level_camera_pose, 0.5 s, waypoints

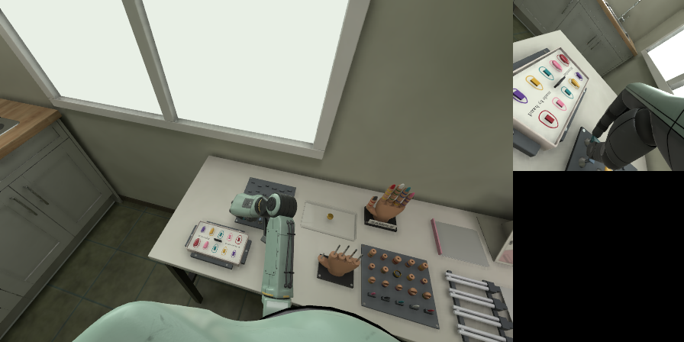R -45 782 455, 2 96 27, -93 -9 36, 2, tips 19 41 149, 21 71 150, 8 53 85, -13 49 76. Base. Head 41 49. Camera 847, 0 75 66, 100 0 0
R489696364502596527407491536002t500500500i500500500m500500500r500500500 B500500500 E500500

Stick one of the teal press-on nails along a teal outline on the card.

R470695352494600501408495538000t500501499i500498499 E499500
